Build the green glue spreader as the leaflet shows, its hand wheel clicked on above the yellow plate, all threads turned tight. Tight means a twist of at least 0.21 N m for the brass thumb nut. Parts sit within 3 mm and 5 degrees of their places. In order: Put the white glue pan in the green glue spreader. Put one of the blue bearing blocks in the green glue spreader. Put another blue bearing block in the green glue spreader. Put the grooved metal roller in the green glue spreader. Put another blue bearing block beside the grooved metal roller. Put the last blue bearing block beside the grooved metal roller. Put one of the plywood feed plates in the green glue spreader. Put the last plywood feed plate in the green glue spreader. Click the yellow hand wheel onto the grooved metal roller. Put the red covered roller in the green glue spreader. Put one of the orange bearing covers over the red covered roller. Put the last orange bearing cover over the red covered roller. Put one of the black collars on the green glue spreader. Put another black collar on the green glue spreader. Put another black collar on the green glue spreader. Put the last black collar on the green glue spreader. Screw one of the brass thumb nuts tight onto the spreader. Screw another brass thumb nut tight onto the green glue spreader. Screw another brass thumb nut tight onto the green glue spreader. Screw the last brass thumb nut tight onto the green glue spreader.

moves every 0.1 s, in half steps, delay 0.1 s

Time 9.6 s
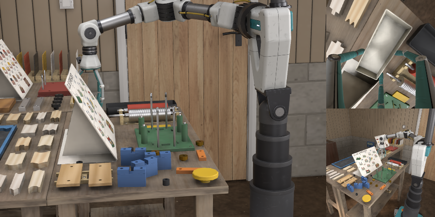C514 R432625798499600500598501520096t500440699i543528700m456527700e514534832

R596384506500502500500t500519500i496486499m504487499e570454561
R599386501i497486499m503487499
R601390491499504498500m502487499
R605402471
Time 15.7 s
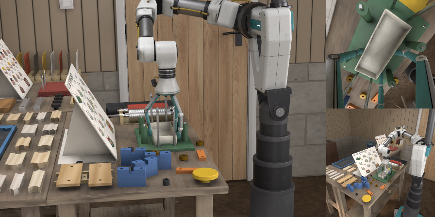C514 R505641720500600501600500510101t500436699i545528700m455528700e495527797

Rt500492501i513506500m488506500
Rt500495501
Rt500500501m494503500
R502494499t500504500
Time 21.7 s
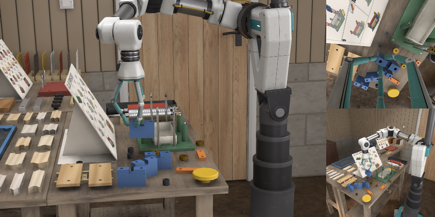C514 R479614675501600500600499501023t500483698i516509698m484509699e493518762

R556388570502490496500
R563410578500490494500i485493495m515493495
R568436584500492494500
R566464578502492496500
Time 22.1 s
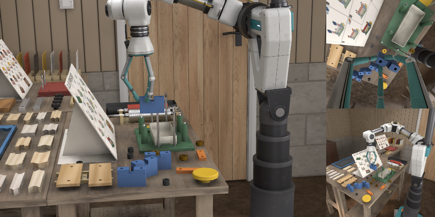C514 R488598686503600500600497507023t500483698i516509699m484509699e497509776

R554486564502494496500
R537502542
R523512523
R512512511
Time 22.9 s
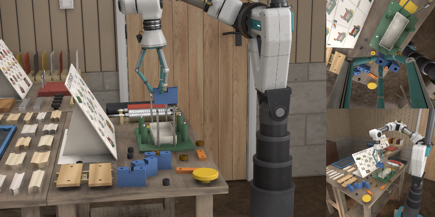C514 R497597697505600501599495510023t500484698i516509699m484509699e498508784

hold
hold
R502498499i484493495m516493495
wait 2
R502500499
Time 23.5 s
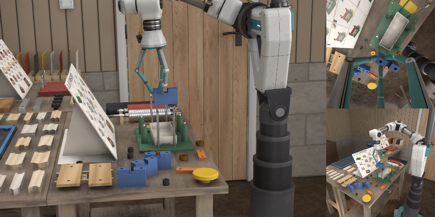C514 R497597697505600501599495510023t500484698i516509699m484510699e498508784

R502502499
R502504499498500501500
R502508499
R502510499
R502510499
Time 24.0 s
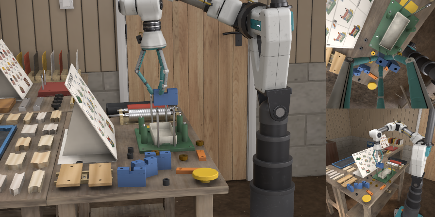C514 R496598697505600500599495510023t500484698i516509699m484510699e498509784

R502510499
R502510499
R503512497
R503512497
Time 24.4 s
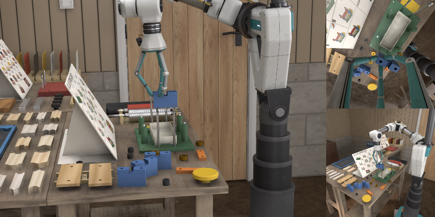C514 R496600697505600500599495510023t500484698i516509699m484510699e497510784

R503512497
R502512499t500508498i484494494m517493494
R502512499
R502512499
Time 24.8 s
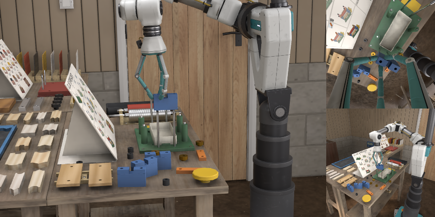C514 R496602697505600500599495510023t500484698i516510699m484510699e497511784

R503510497e500500500
R503510497
R503508497
hold
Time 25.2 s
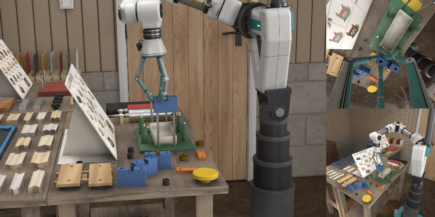C514 R496604697505600500599495510023t500484698i516510699m484510699e497511784

hold
hold
hold
R503518497
R502540499
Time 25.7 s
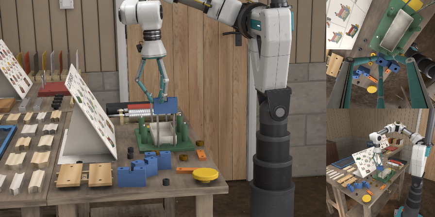C514 R496605697505600500599495510023t500484698i516510699m484510699e496511783

R503564500
R503574500
R504580499
R503582497
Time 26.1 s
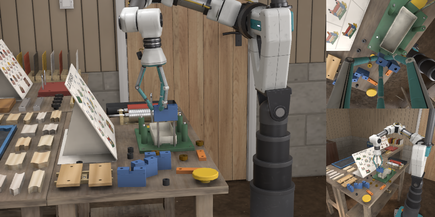C514 R496615697505600500599495510023t500484698i516510699m484510699e494517782

R503584497
R502582499
R503574500
R503564500
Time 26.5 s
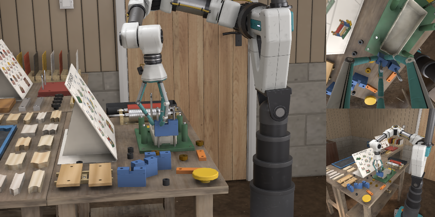C514 R496628697505600500599495510023t500484698i516510699m484510699e492524780

R502542499t500507498i483494494m518494494
R503522497
hold
hold
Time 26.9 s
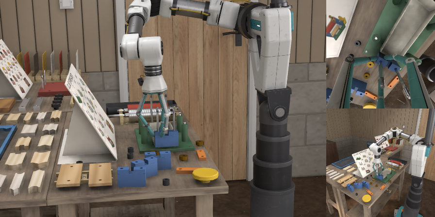C514 R496635697505600500599495510023t500484698i516510699m484510699e491527779

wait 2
R502498499t500503499i491497497m509497497
Rt500501500i500500501m500500501
Rt500499500i501500500m499500500
Rt500498500i501501500m499501500
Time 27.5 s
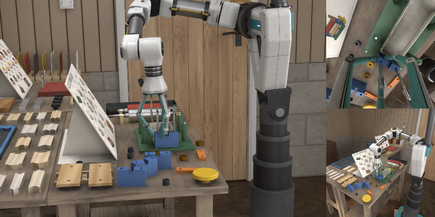C514 R496635697505600500599495510025t500483699i517510700m483511700e491527779

Rt500497500i501501499m499501499
Rt500497500i502501500m498501500
Rt500494500i504502500m496502500
hold
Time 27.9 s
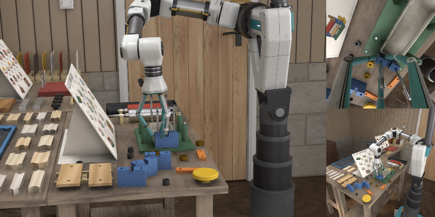C514 R496635697505600500599495510032t500479699i520512699m480512699e491527779

Rt500496501
Rt500498501m499500500
R502486499501496502500t500496501i503501500m497501500
R502464499501492502500t500497500e505476506
R503440497498476501500i502501500
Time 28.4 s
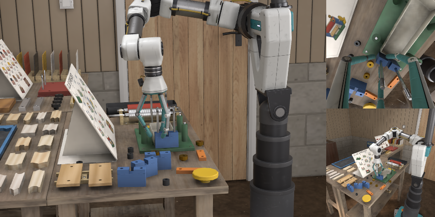C514 R496634697504600500599496510041t500473700i523513699m477514699e492526779

R503422497498452501500
R504416499497430500500
R503414500498416501500
R503416497497410500500
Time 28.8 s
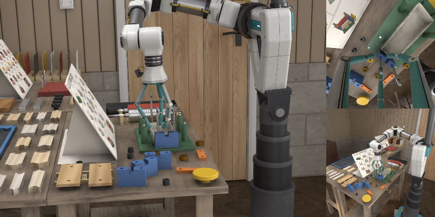C514 R496623697504600500594496535044t500472699i524514699m475515699e493521782

R502418496497408503500
R503426492497408503500e508478512
R504436486497408503500
R507450478498408501500
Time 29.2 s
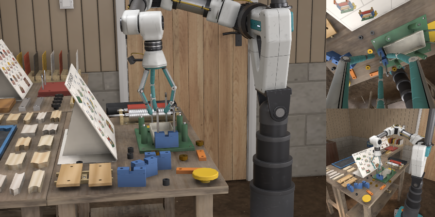C514 R496611697503600500566498575044t500472699i524514699m475515699e494517783

R506464471498408501500
R507480462498408501500
R507494454498408501500
R509508447498408501500
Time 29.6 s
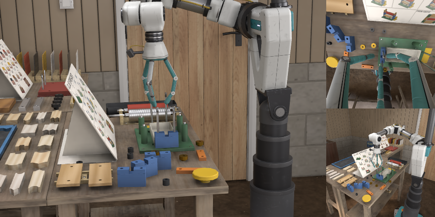C514 R497606693502600500523500597044t500472699i524514699m475515699e493519779

R511520440498408501500
R511530434498408501500e488534438
R513538430498408501500e488536436
R513542427497408503500e492536430
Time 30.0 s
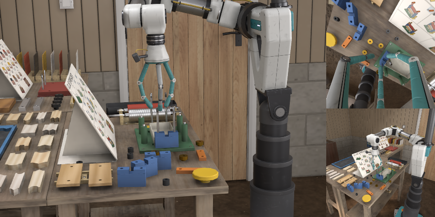C514 R498609684502600500474500597044t500472699i524514699m475515699e492523770

R512544426497408503500e494538430
R510544427497408503500
R512544428498408501500
R512544428498408501500
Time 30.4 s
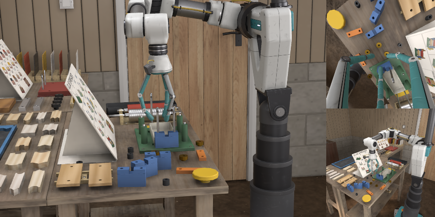C514 R499616673501600500431501573044t500472699i524514699m475515699e491529758

R513544427498408501500
R513544427498408501500
R512542428498410501500
R511540437498420501500
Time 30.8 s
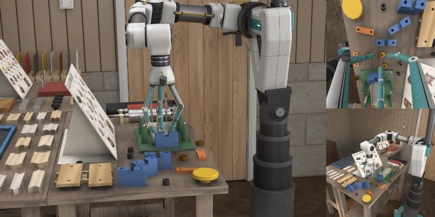C514 R501623661501600500405501531044t500472699i524514699m475515699e492536747

R509534447498432501500
R508530461498450501500
R506526473498466501500
R504522486
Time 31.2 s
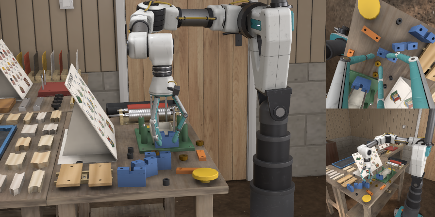C514 R502628653501600500400501496044t500472699i524514699m475515699e493540740

hold
R502504496
hold
hold
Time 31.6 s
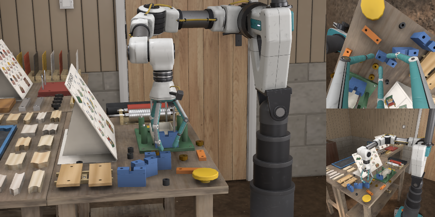C514 R502631652501600500400501491044t500472699i524514699m475515699e493541740

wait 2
R503514497501498502500
R505528496
R505542496
R503542497
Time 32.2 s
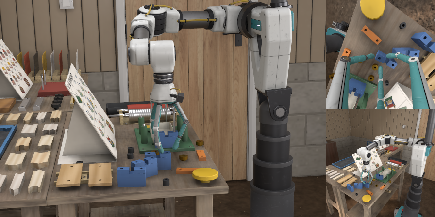C514 R502634652500600500401500490044t500472699i524514699m475515699e494543739

R503530500
R503516500
hold
Rt500503500i498499500m502499500
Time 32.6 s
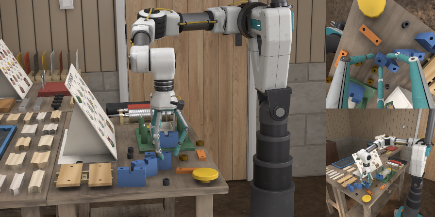C514 R502638652500600500401500490044t500472699i524514699m475515699e494545738

Rt500508500i493496500m507496500
Rt500512500i490494500m510494500
Rt500510500i490495500m510494500
Rt500504499i496498499m505497499
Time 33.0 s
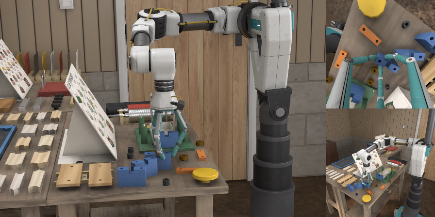C514 R502638652500600500401500490026t500482700i517509700m482510700e494545738

Rt500505497i492495496m509495496
Rt500508496i488493494m513493494
hold
R502498499
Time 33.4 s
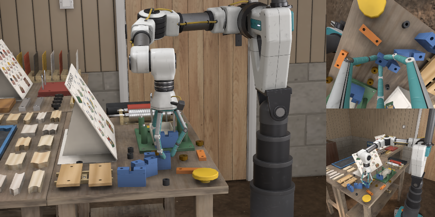C514 R502638652500600500401500490023t500483698i516508698m484509699e494545738

Rt500508498i488495496
Rm513493496
Ri487494496
hold
R502494499m513493495
R502474499
R503444500
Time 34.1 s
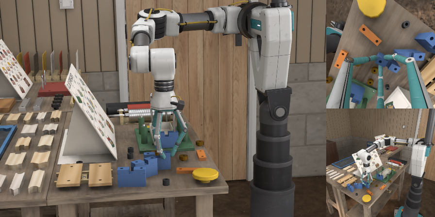C514 R502638652500600500401500490023t500483698i516509698m484509699e494545738

R503408503500500503500
R502382511
R503374537500500503500e494422542
R504378565i486494495m514493495
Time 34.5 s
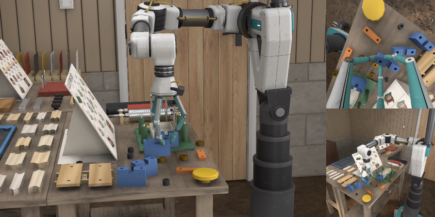C514 R502622653499600500401499490023t500483698i516509699m484509699e493536741

R505390594500500503500
R506402612
R506412622
R505422629501500502500
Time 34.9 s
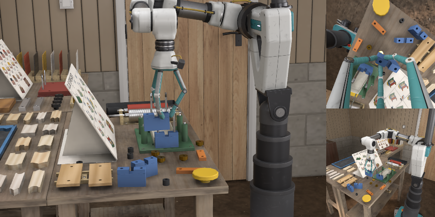C514 R502606669497600499401497490023t500483698i516509698m484509699e492526758

R506432634
R505444639501502502500e513470638
R505456642e519478643
R505468645503502503500e526486648
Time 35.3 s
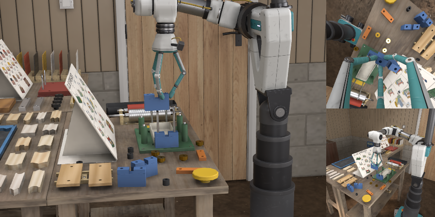C514 R503597691496600498401496490023t500483698i516509698m484509699e493520780

R506480646e533498649
R506490646503500503500m515494495e542506650
R506494646e551514652
R506496646501500502500e563520653
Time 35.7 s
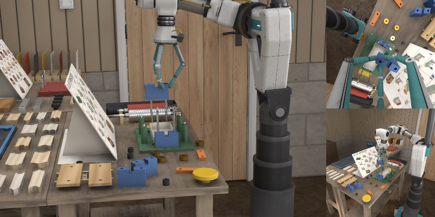C514 R503595714495600499401495491023t500483698i516509698m484510699e499520803

R506498649501500502500e575528655
R506498649e589528656
R506498646501500502500
R507498638
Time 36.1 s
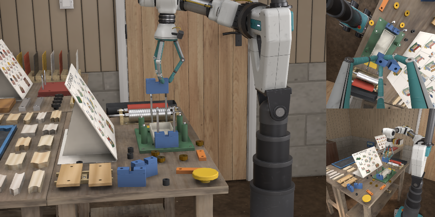C514 R504595740494600498401494490023t500483698i516509698m484510699e512524827

R505500618501500502500
R505502594
R505508563
R505514536
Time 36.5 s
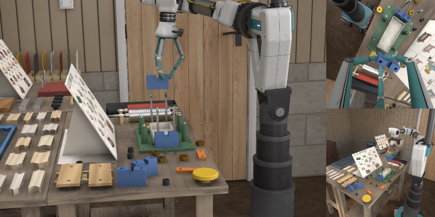C514 R504595754493600498401493490023t500483698i516509698m484510699e525530842

R502512514i485495495
hold
R502502499501502502500
hold
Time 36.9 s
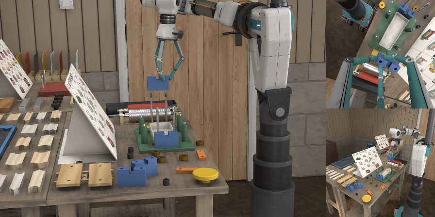C514 R504597756494600499401493491023t500484698i516509699m484510699e526531843

hold
hold
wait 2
R503500497499498498500
R503502497499498496500
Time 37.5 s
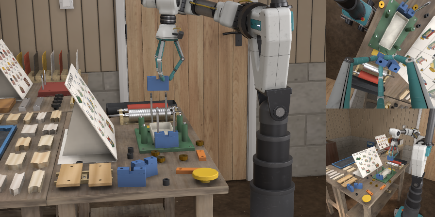C514 R504598756493600499401493491023t500484698i516509699m484510699e526531843

R502508499
R502510499
R502512499
R503512497
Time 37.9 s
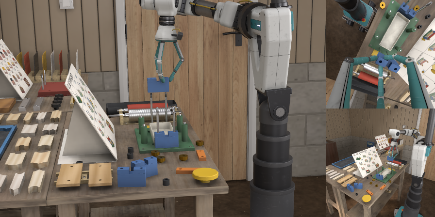C514 R504599756495600498401495490023t500484698i516509699m484510699e526532843

R503514497
R503514497
R503514497e508502506
R503512497t500507498m516494494
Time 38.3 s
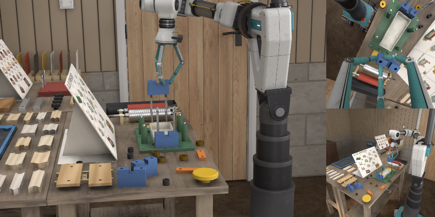C514 R504602756495600498401495490023t500484698i516509699m484510699e526533843

R503512497
R503514497
R502514499
R502510499
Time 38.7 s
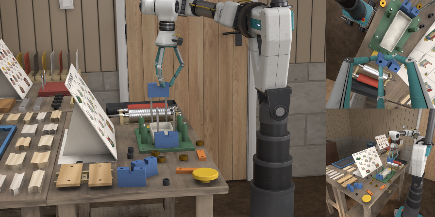C514 R504604756495600498401495490023t500484698i516509699m484510699e526533843

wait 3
R503498497
hold
hold
R503520497
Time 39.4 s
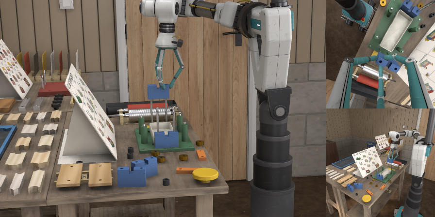C514 R504605756495600498401495490023t500484698i516509699m484510699e526533843

R502540499
R502564499
R502574499
R503580497
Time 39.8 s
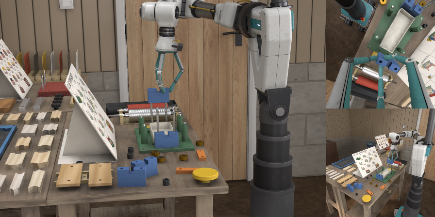C514 R504612756495600498401495490023t500484698i516509699m484510699e526537843

R504580499t500506499i484495495
R504582499e502530506
R504580499e501526504
R502574499
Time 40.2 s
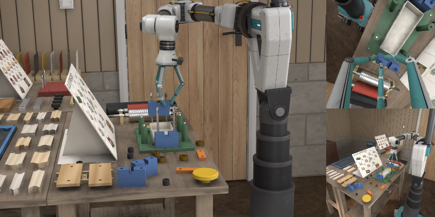C514 R504625756495600498401495490023t500483699i516509699m484510699e525542843

R502564499
R502542499
hold
hold
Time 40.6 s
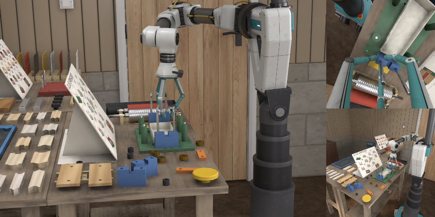C514 R504634756495600498401495490023t500484699i516509699m484510699e524545842

hold
hold
Rt500504499i487497496m512495496
Rt500501500i496499499m504498499
R502498499t500499500i501500500m499500500
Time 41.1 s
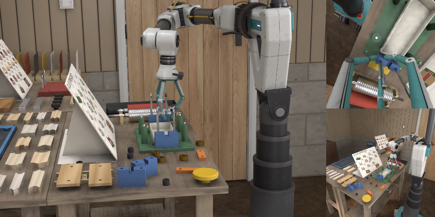C514 R504635756495600498401495490024t500483699i516510699m484510699e524545842

Rt500499500i501501500m499501500
Rt500498500i501501500m499501500
Rt500498500i501501500m498501500
Rt500494500i504503500m496502500
Rt500494500
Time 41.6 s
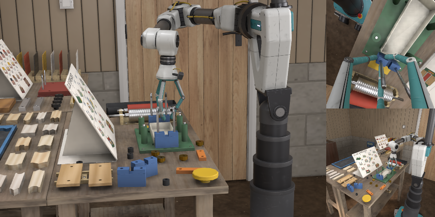C514 R504635756495600498401495490029t500480699i519511699m481512699e524545842

R503498497
hold
R503494497t500496500i503501500m497501500
R502474499t500491500i508504500m492504500
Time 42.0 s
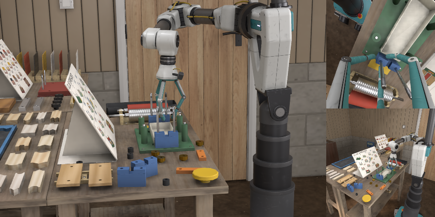C514 R504635756495600498401495490039t500474699i523513699m478513699e524545842

R499448498t500486500i512507500m488507500
R495414497t500484500i514508500m485508500
R490388498500502500500t500484500i514508500m485508500
R487368501500508500500e518452511
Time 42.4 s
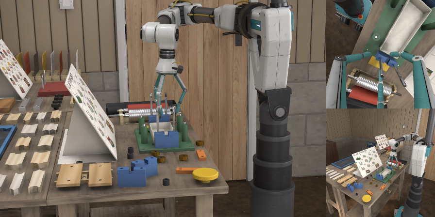C514 R503625756495600498401495491077t500455699i538522699m461522699e525541843

R485368510500516500500i505503500e523454514
R481394530499538498500
R477434550499560496500
R473478566499576496500
